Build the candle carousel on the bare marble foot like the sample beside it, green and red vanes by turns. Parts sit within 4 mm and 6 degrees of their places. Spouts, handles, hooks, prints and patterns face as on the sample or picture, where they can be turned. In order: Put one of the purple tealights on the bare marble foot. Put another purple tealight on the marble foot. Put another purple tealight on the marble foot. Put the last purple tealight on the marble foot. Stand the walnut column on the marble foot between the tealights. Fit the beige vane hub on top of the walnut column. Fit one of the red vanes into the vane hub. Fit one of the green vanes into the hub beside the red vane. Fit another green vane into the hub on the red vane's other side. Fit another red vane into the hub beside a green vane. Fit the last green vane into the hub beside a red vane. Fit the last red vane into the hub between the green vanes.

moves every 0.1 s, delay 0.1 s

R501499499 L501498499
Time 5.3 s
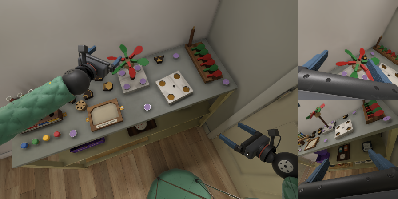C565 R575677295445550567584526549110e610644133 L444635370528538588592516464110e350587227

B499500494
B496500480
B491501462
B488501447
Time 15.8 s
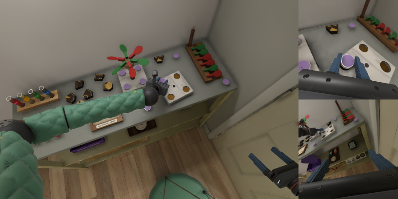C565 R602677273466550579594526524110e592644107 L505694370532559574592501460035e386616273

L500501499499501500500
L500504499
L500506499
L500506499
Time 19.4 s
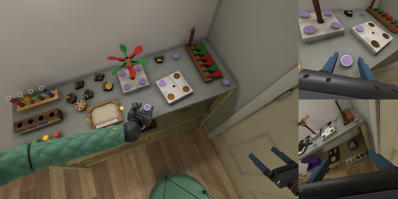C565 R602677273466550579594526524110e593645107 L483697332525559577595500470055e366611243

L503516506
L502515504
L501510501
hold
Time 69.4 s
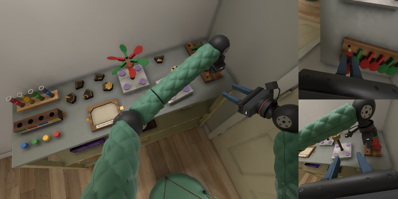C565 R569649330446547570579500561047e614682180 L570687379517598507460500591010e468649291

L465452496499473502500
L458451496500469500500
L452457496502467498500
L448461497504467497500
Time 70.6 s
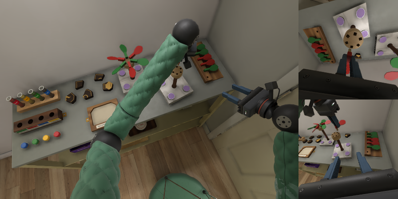C565 R569649330446547570579500561047e614682181 L521654373501597526400500504010e447658274

hold
hold
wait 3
L501499499
hold
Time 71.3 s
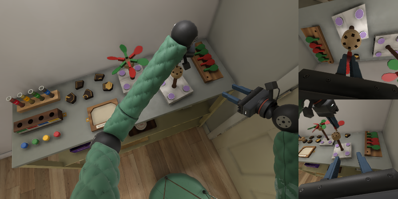C565 R569649330446547570579500561047e614682181 L521655372501597525400500503010e446658273

hold
hold
L500500499499500500500
L500502498499499500500
L500503498499499500500
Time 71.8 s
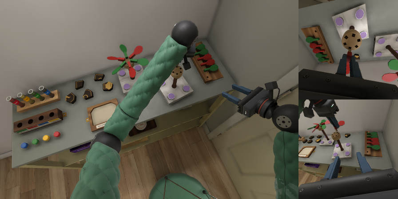C565 R569649330446547570579500561047e614682181 L521655372501597525400500503010e446658274

L500504498
L500504499
L500505499
L500504499
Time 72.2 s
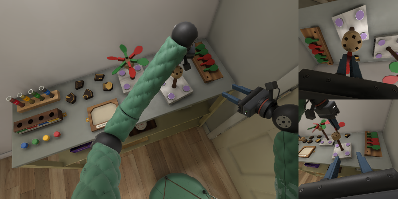C565 R569649330446547570579500561047e614682181 L521657372501597524400500502010e447659273

L500504498499500500500
L499506498
L499507498498500500500
L500508499
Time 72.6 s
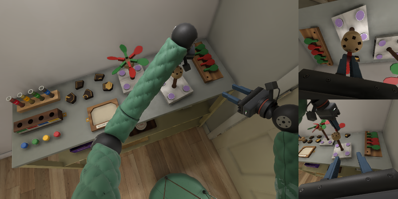C565 R569649330446547570579500561047e614682181 L521659372501597524400500502010e447659272

L500508498
L500509498
L499510497
L499510497
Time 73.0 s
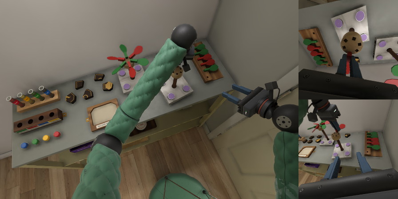C565 R569649330446547570579500561047e614682181 L521660372501597523400500502010e447659272

L500510497
L500510497
L500499499500500500500
hold
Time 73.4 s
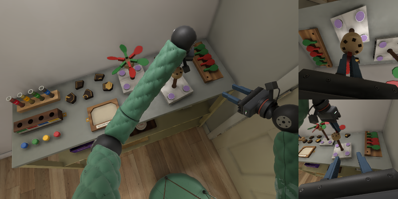C565 R569649330446547570579500561047e614682181 L521661372501597523400500502010e447660271

L500499500
hold
hold
hold
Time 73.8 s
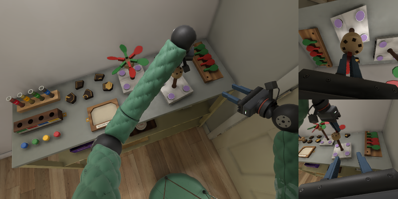C565 R569649330446547570579500561047e614682181 L521661372501597522400500502010e447660272

hold
hold
L500499499499500500515
hold
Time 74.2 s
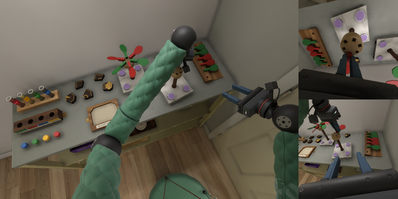C565 R569649330446547570579500561047e614682181 L521661372501597523400500502010e447660271

hold
hold
hold
hold
L500492499
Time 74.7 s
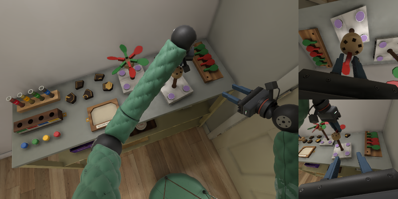C565 R569649330446547570579500561047e614682181 L521661372501598522400500502025e447660272

L500485499
L502484500501501500500
L504487502502503500500
L508487505503506500500
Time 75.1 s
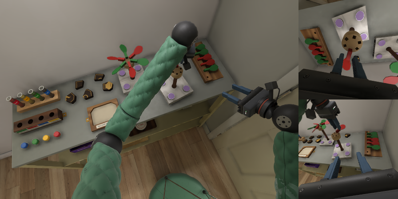C565 R569649330446547570579500561047e614682181 L522657372501597523400500503025e447659273

L513485508504508500500
L521488510503512500500
L526495510501516500500
L534506511497521501500
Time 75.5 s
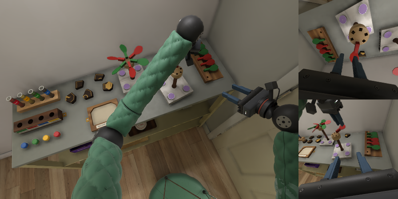C565 R569649330446547570580500561047e614682181 L528652376504596526402500517025e449656278

L539517511492524503500
L542529510488526505500
L542537508485527508500
L538540507485526510500
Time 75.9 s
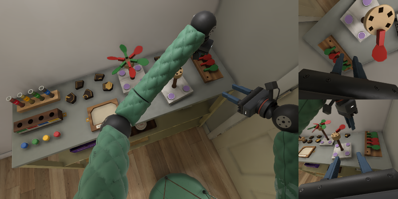C565 R569649330446547570580500561047e614682181 L544662381506599512413499550025e457650288

L536541507486526512500
L532540506488525512500
L530539506490524512500
L526539507493524511500
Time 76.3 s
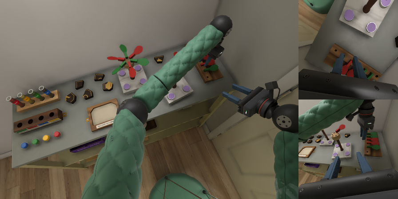C565 R569649330446547570580500561047e614682180 L559680385489599491438500579025e473640300

L521535507496522509500
L514528505498518506500
L509520503499513503500
L503510502500507500500
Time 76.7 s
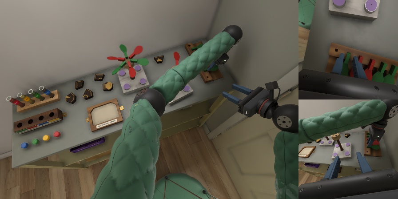C565 R569649330446547570579500561047e614682180 L568694388474596490463500593025e489633306

hold
L499498499
L500498498500500500500
L500499498
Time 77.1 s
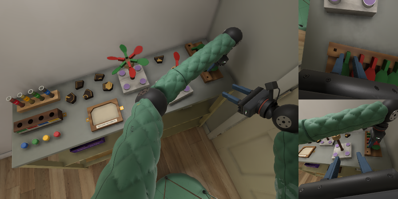C565 R569649330446547570579500561047e613682180 L568696389475596491467500594025e491632306

L500502498
L500506498501500499500
L500509499
L499508499
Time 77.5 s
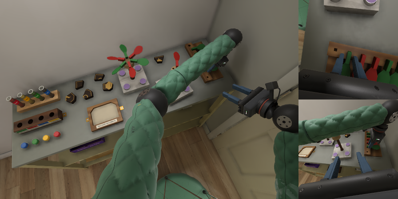C565 R569649330446547570580500561047e614682180 L569698388475596491467500595025e491633306

L499504499
hold
hold
hold
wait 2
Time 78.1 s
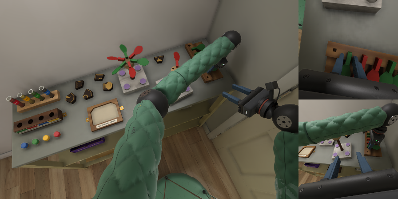C565 R569649330446547570579500561047e614682180 L569700389475596492467500595025e492633305

L498498499
hold
L498498499
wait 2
L499498498500499500475
hold
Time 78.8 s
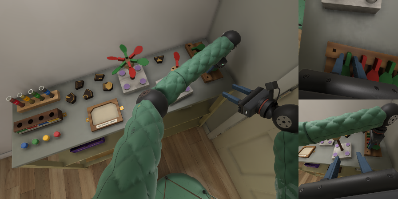C565 R569649330446547570579500561047e614682180 L568700389475596492467500595025e492633305

hold
L499499499
hold
hold
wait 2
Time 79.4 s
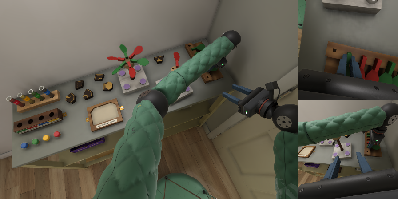C565 R569649330446547570579500561047e614682180 L568700389475596491467500594010e492633305

L499491499
L500483500
L500479500
L498479499500500499500
L492478499500500498500
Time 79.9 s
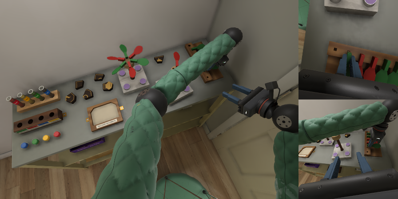C565 R569649330446547570579500561047e614682180 L569695389475596491467500594010e491632306

L484475499501500497500
L476468499502499495500
L470460499502499494500e463498503
L465454499502497493500
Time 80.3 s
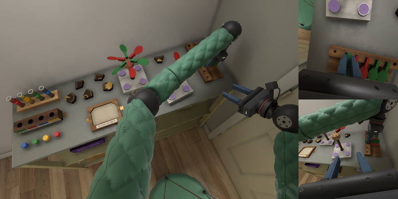C565 R569649330446547570579500561047e614682180 L563685389479598493466499594010e481633306

L462451497502496492500e457496501
L461453496502493492500e448484507
L460454496503491493500e437466515
L458456494503488493500e431457515
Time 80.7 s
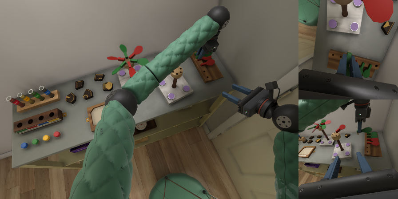C565 R569649330446547570579500561047e614682180 L548666388490599496461499592010e461631306

L455457491503484492500e436468504
L453464488503477493500e446487490
L453471485504471494500e448490485
L458482484503468496500e456495483
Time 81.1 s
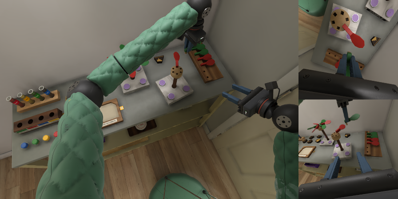C565 R569649330446547570579500561047e614682180 L531650384500600501441499581010e434619307

L465491484502466497500e468504481
L474500484501466499500e481511482
L479502486500465500500e482500489
L485504487498466501500e487495495
